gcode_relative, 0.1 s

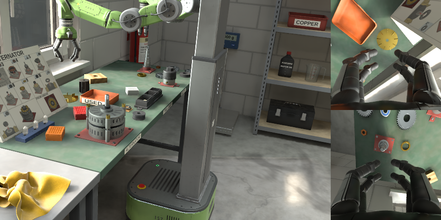R 397 -412 242, 0 0 -100, -24 97 0, 23, tips 18 -19 146, 18 20 147, -18 19 146, -18 -19 147. L 502 273 200, 1 0 -100, 72 69 1, 37, tips 19 26 146, 18 -27 146, -18 -26 147, -18 27 147. Base. Camera -444 1717 614, 27 -89 -36, -94 -32 8

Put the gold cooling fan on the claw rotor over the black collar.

T1 G91 G1 X0.4 Y0.0 Z-0.1 A0.0 B0.0 C0.0 S23.3
T2 G91 G1 X4.7 Y-1.7 Z-12.5 A0.1 B-0.4 C1.9 S25.9
T2 M100 (thumb) 0.0 5.5 -1.0
T2 M100 (index) 0.0 -4.4 -1.0
T2 M100 (middle) 0.0 -5.6 -1.0
T2 M100 (ring) 0.0 4.6 -1.0
